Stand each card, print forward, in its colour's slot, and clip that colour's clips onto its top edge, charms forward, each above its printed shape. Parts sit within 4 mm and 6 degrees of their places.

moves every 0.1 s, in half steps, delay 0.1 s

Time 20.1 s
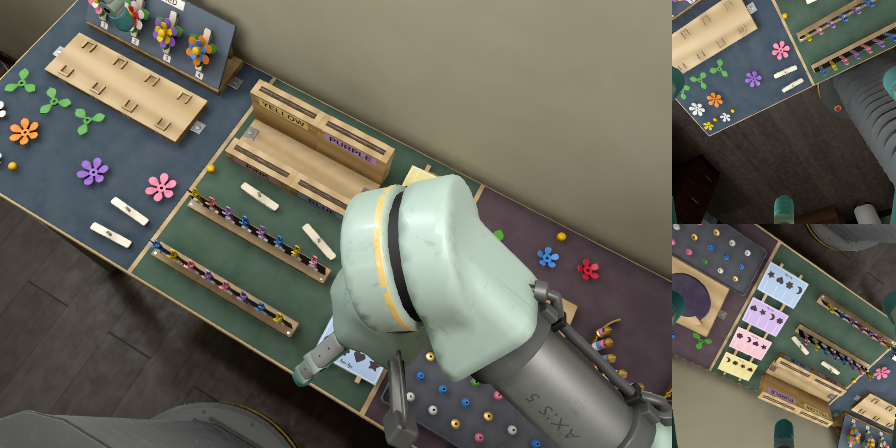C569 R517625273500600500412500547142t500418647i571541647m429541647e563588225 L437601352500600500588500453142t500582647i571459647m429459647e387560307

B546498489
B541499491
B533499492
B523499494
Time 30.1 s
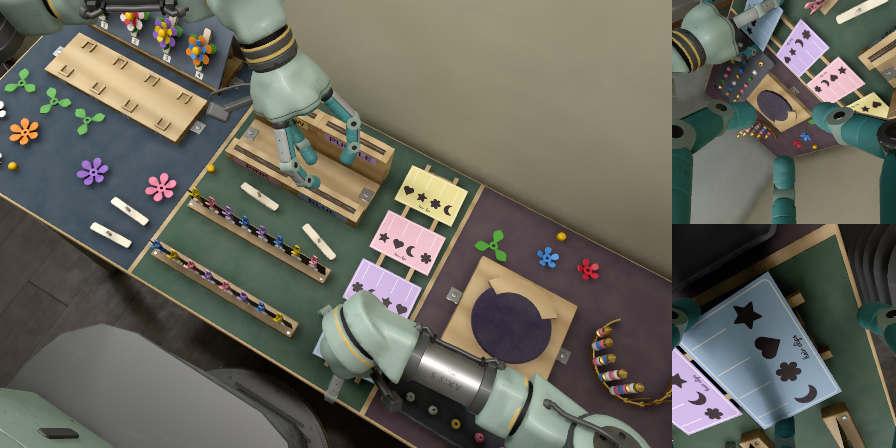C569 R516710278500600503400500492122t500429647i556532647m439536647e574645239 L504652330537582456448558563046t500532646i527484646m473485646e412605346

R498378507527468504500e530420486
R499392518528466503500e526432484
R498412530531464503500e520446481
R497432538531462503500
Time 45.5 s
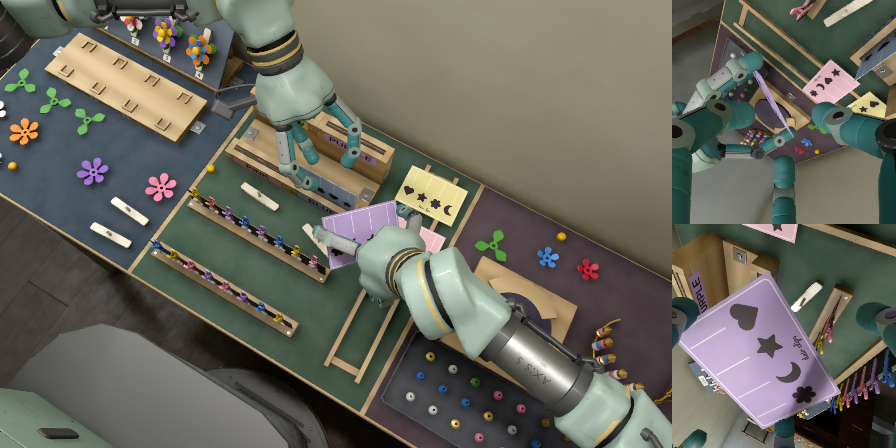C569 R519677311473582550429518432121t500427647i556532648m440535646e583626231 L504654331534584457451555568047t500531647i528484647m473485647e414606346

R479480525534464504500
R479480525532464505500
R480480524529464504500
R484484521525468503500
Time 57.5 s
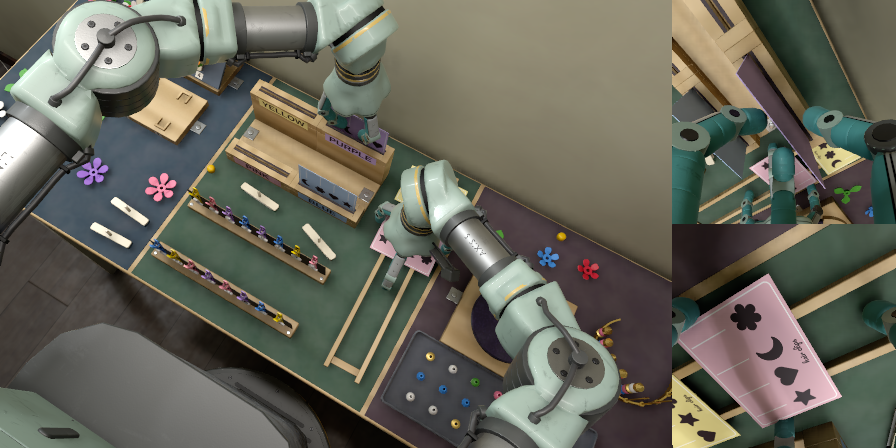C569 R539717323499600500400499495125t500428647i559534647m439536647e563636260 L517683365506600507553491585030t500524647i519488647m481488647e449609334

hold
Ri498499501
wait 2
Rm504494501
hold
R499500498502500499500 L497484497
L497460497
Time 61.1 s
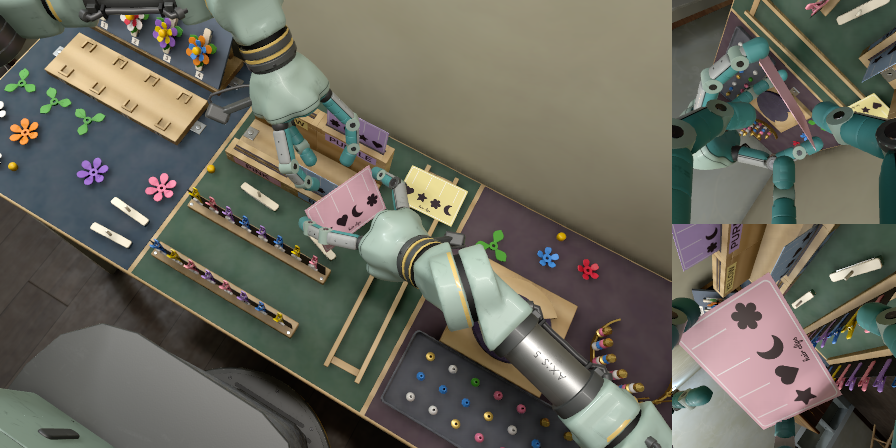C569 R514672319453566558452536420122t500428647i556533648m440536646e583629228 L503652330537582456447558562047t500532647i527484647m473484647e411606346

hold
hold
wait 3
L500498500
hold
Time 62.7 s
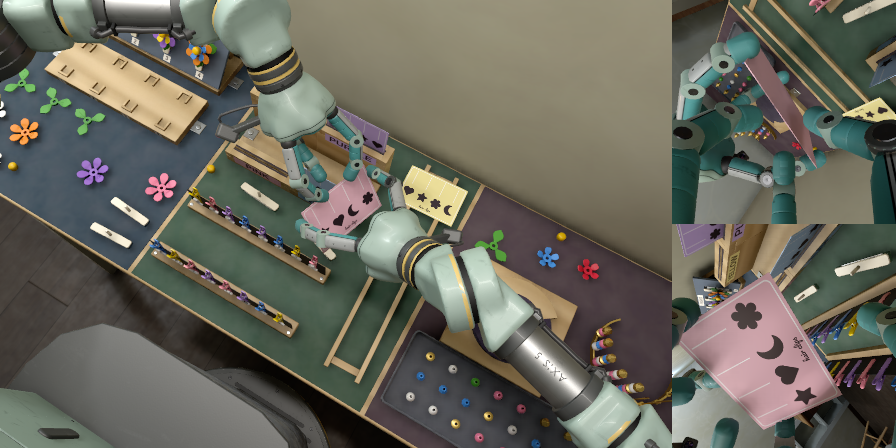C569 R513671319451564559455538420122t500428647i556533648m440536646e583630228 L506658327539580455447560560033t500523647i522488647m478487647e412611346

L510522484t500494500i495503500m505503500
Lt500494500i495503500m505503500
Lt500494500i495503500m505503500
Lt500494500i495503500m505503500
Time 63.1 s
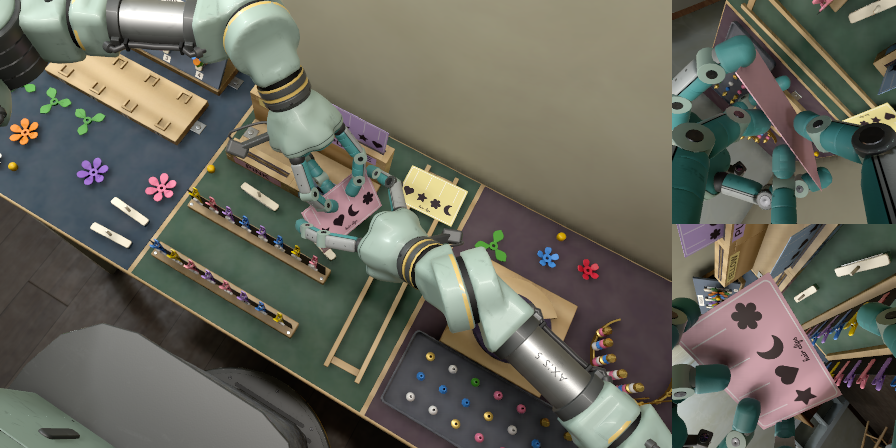C569 R513671319451564559455538420122t500428647i556533648m440536646e583630228 L508662325540580455447560560021t500517647i517490647m483490647e414614346

Lt500494500i495503500m505503500
Lt500494500i495503500m505503500
Lt500494500i495503500m505503500
Lt500494500i495503500m505503500
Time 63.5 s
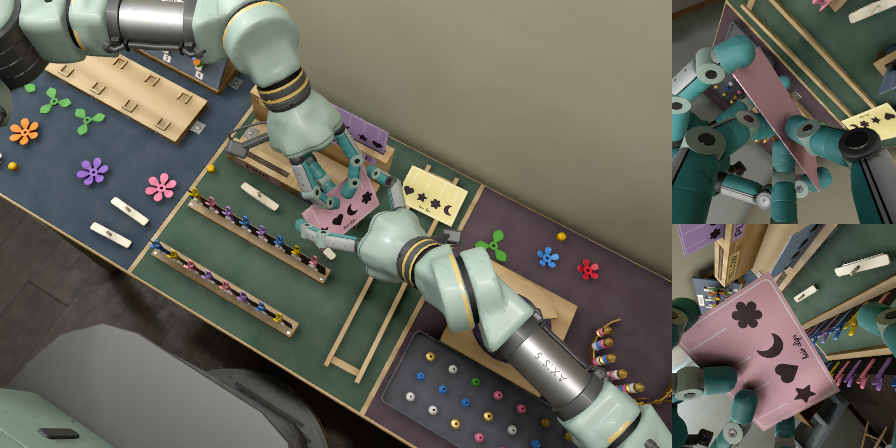C569 R513671319451564559455538420122t500428647i556533648m440536646e583630228 L508662325540580455447560560007t500509647i511494647m489494647e414614346

Lt500499499i494503499m501501499
Lt500498499i496503499m502502499
Lt500493496i495504496m506504496
Lt500489495i493506495m510506495
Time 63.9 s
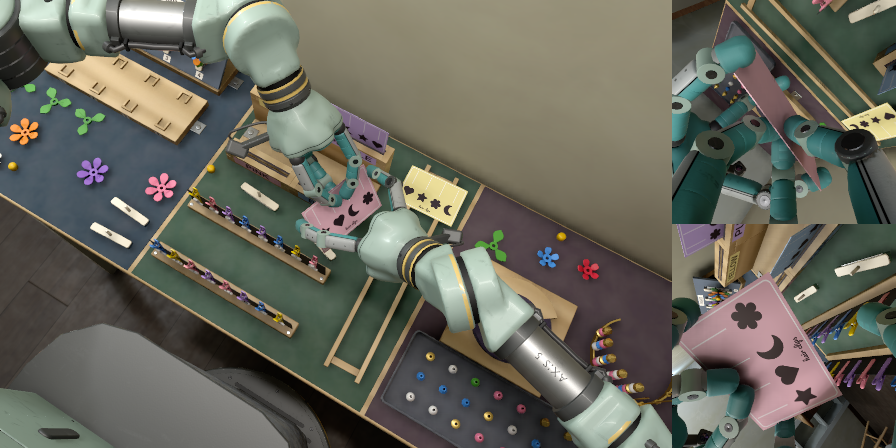C569 R513671319451564559455538420121t500428647i556533648m440536646e583630228 L508662325540580455447560560002t500509648i507495648m491494647e414614346

Lt500487494i491508493m511508493
hold
Rt500502500m502497501 Lt500489494
Rt500499500m500501500
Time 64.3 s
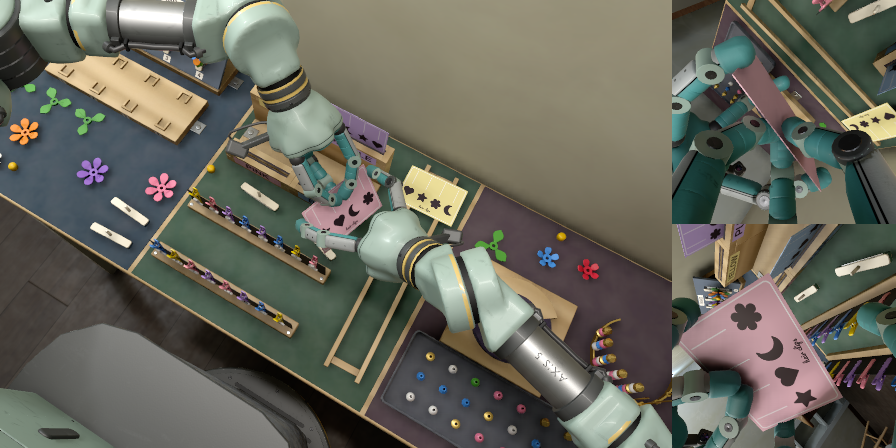C569 R513671319451564559455538420121t500428647i556533648m440536646e583630228 L508662325540580455447560560000t500507647i506495647m494495646e414614346

Rt500498500i501501500m499501500
Rt500497500i503502500m498501500
Rt500497500i504502500m496501500 Li492509493m508508494
Rt500497500i506503500m496501500
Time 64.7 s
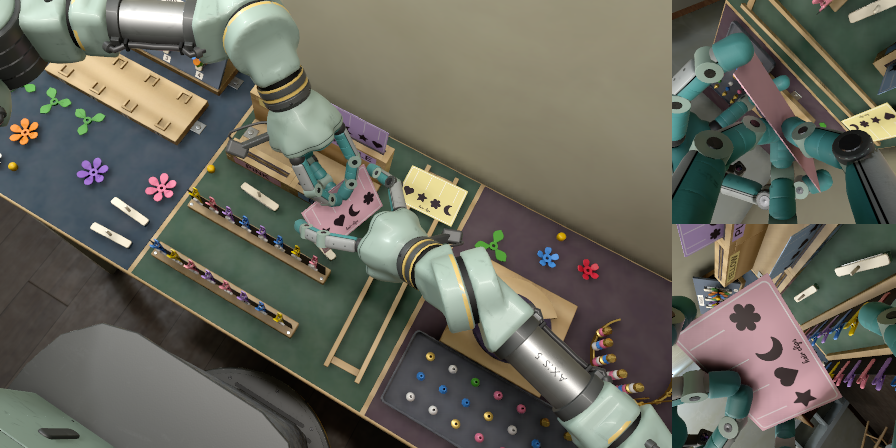C569 R513671319451564559455538420125t500426646i557533648m438537646e583630228 L508662325540580455447560560000t500507647i506495646m494495646e414614346

Rt500499500i506503499
Ri505503499
hold
Ri502501499 Li492509494m507509494
hold
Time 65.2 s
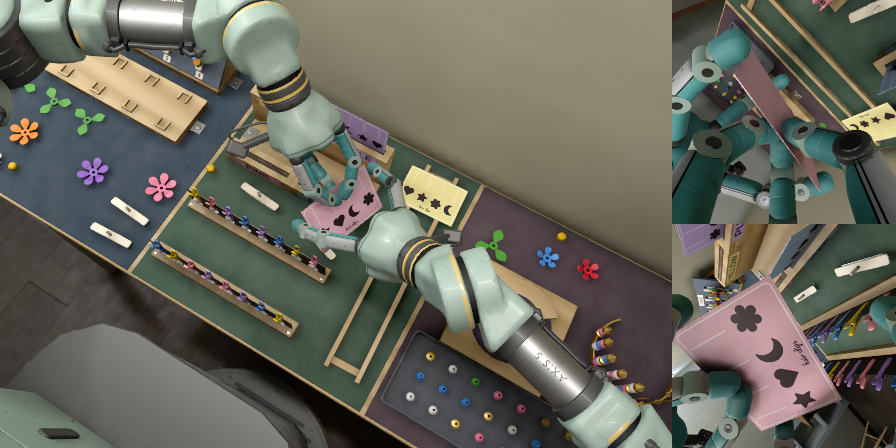C569 R513671319451564559455538420135t500424646i564537647m434538646e583630228 L508662325540580455447560560000t500507647i506495646m494495646e414614346

hold
R504488489
R517472473
R537456463497504500500e517462458
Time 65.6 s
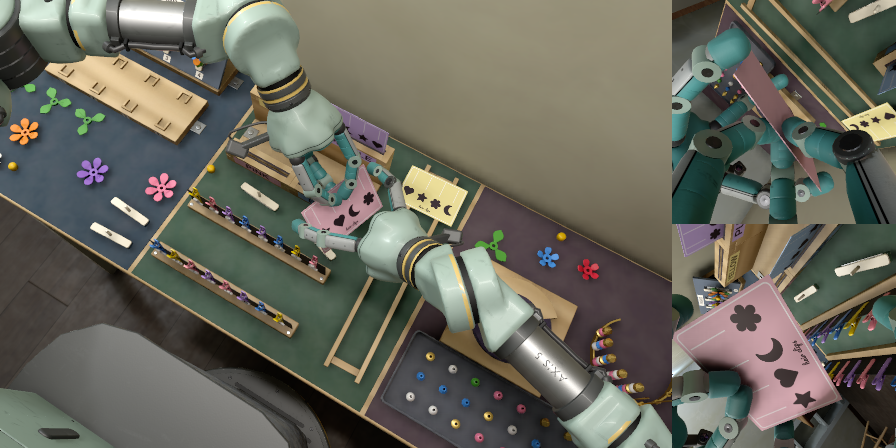C569 R513671319451564559455538420135t500424646i565538647m434538646e583630227 L508662325540580455447560560000t500507647i506495646m494495646e414614346

R555446460489512499500
R561456476482522499500 L494496499503502500500i493509495m506509495
R558480505475530497500 L491498508507510499500
R548502531470534498500 L483498517513520500500
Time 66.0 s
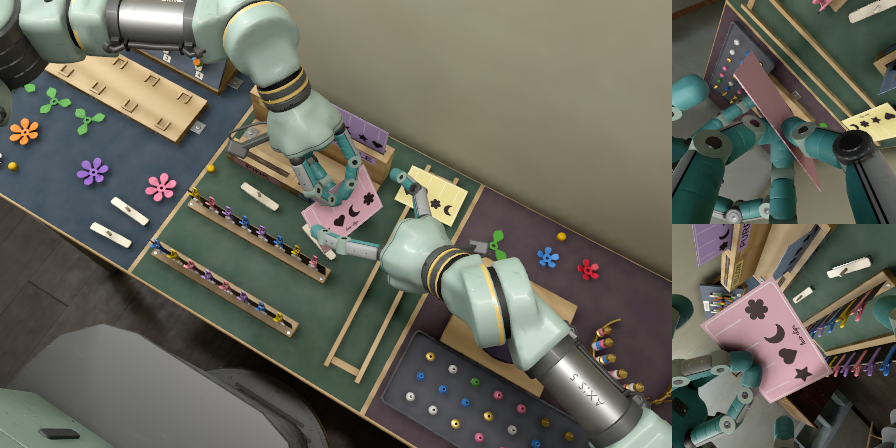C569 R521664313454567558450535421135t500424646i565538647m434538646e586623220 L508662325540580455447560560000t500507647i506495646m494495646e414614346

R541516547468538495500 L476500527517530499500
R540520553466538496500 L471500531521536501500
R539522551468540495500 L468500534521540501500
R539522551468540495500 L467500532524542501500
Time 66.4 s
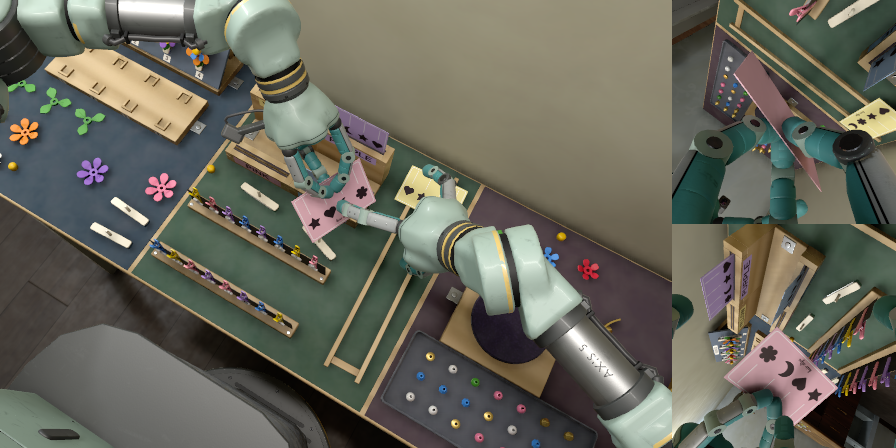C569 R528666318465576554437524426135t500424646i565538647m434538646e585619227 L506663328535583457454555570000t500507647i506495646m494495646e415611346

R537522549468540495500 L468500534524542501500
R539522551468538495500 L470500532526542500500
R539522551469538497500 L470500532524540501500
R540524553469538497500 L470500532524540501500
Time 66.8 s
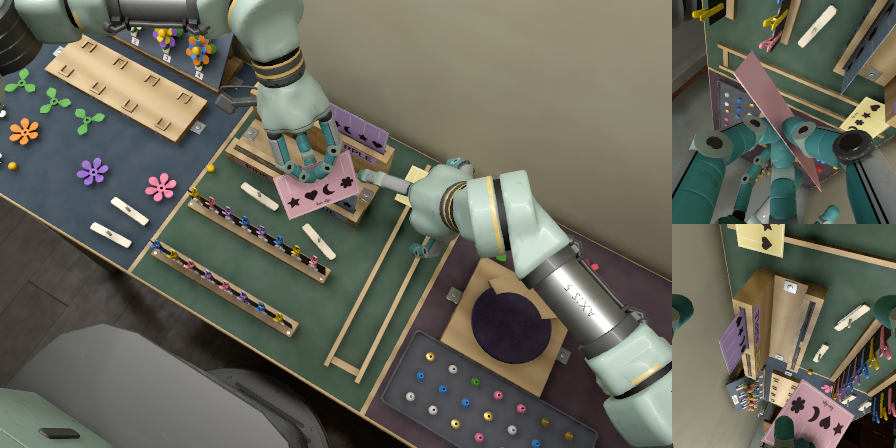C569 R536671328479587544421512440135t500424646i565538647m434538646e581616239 L500663334523589462475543587000t500507647i506495646m494495646e416606345

R539526551468540495500 L467500532524540501500t500488494i494510495m505509496
R537532549468538495500 L467500532524542501500
R536536548468538495500 L467500532524542501500
R532548543468538495500 L470500532524542501500
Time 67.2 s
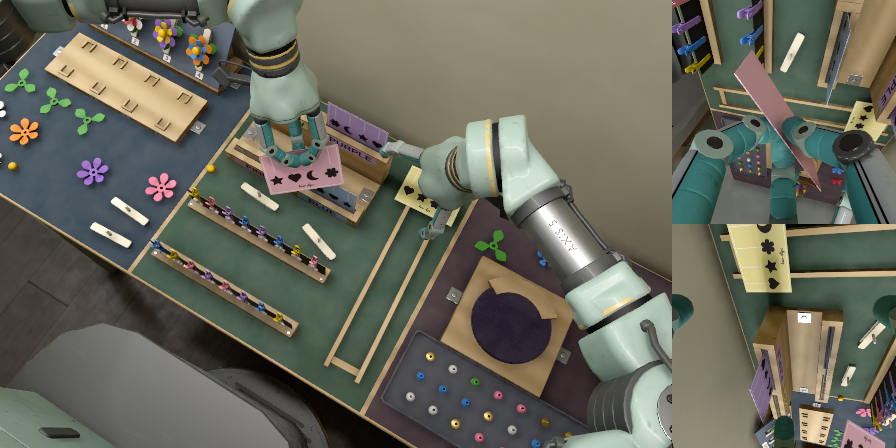C569 R543676337489595531410504457135t500424646i565538647m434538646e573614252 L495664340515594470496531595000t500507647i507495646m493495646e416602345

R531560542468538495500 L470500532524540501500
R526580533469538497500 L470502532526540500500
R521598526471538496500 L468500531526540500500
R513604516473534496500 L467502532524542501500
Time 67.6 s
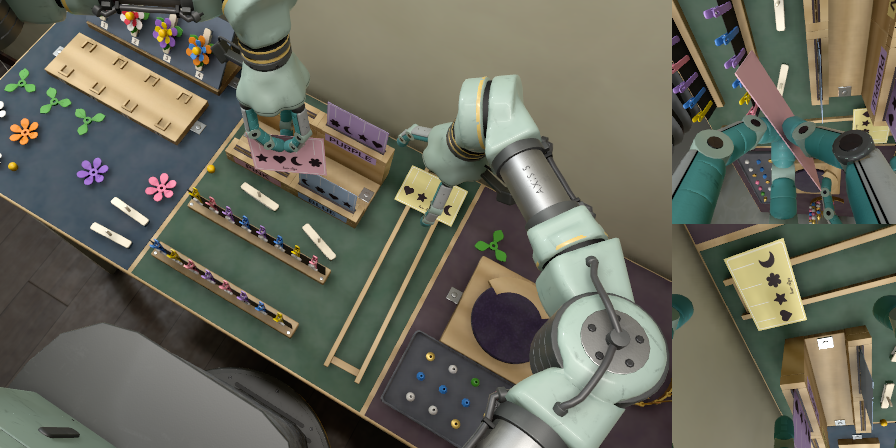C569 R549685344496599514403499477135t500424646i565538647m434538646e562616266 L490665346509598481518518597000t500507648i507496646m493496646e415598345

R505596506479526496500 L465502533524542501500
R500568500487516497500 L457510542521538501500
R499536496 L446520557518532501500
R499512496499504498500 L445540560514522499500
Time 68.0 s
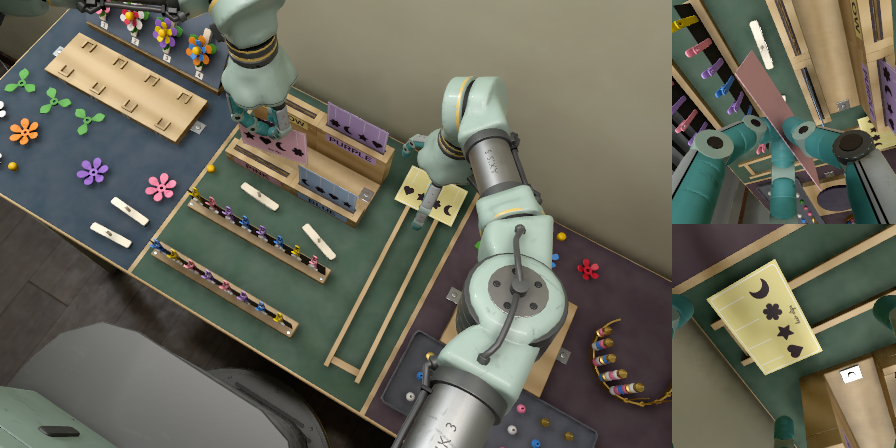C569 R551702346499600501400499494135t500424646i565538647m434538646e548626276 L484666353505600492541505591000t500507648i507496646m493496646e412595344

L455564549508514501500
L473584527
L486596511
L496592501
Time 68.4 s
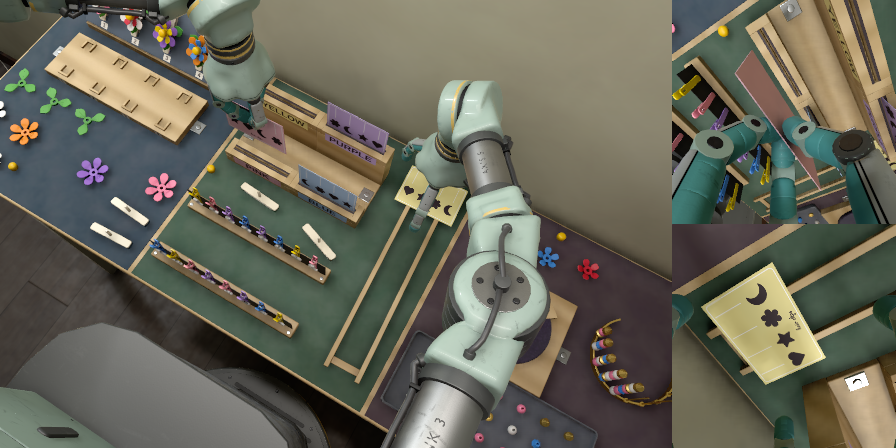C569 R551704346500600500400500495135t500424646i565538647m434538646e546627277 L476675362504600498550500586000t500507648i507496646m493496646e407600345

L500582497
L502558496
L499532496t500487493i495509495
hold
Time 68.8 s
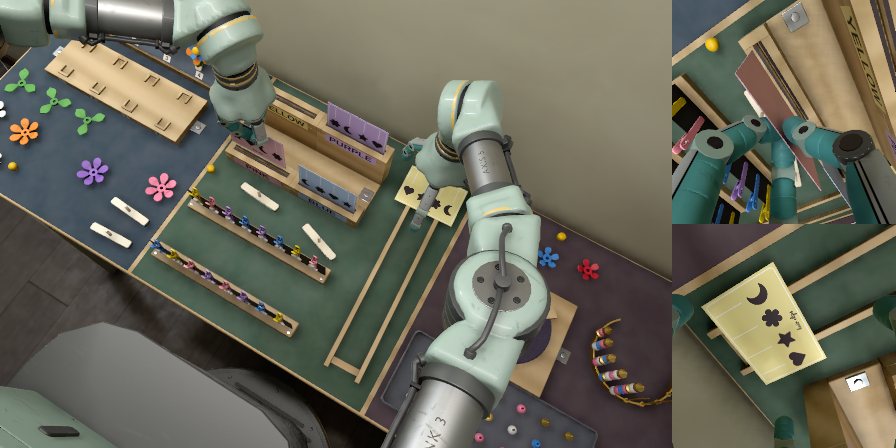C569 R551704346500600500400500495135t500424646i565538647m434538646e546627277 L475688362504600498550500586000t500507648i507496646m493496646e408608346

hold
hold
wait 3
R498496491 L503496497
hold
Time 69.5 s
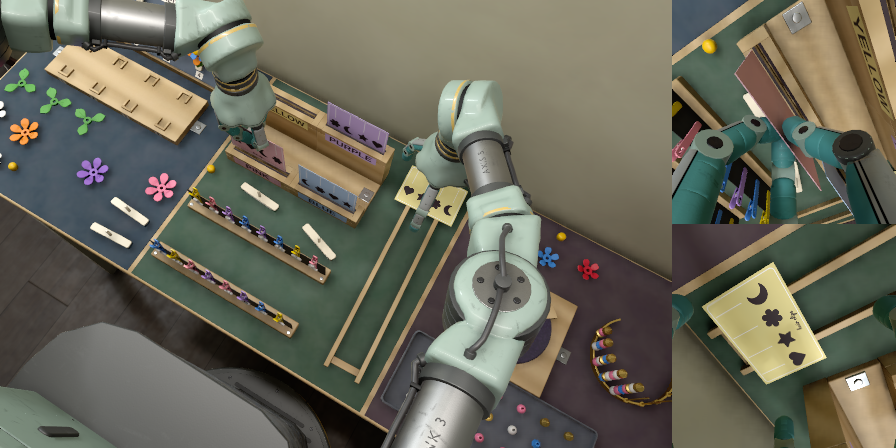C569 R551704346500600500400500495135t500424646i565538647m434538646e546627277 L475691362504600498550500586000t500507647i507496646m493496646e408610346

hold
R499496493
hold
hold
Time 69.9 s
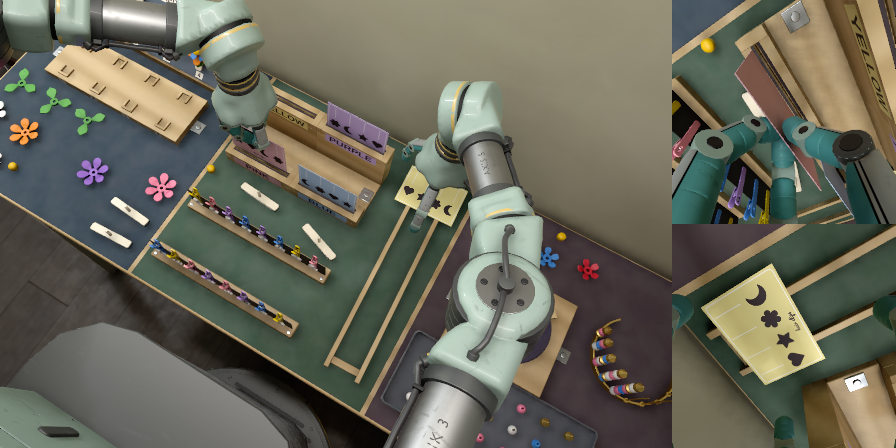C569 R551704346500600500400500495135t500424646i565538647m434538646e547627276 L476691362504600498550500586000t500507647i507496646m493496646e408609346

L499496496
R501508494 L499498496503500497500
R501530494 L501502494505500493500
R501552494 L501508494507500492500
R498564494 L501512494
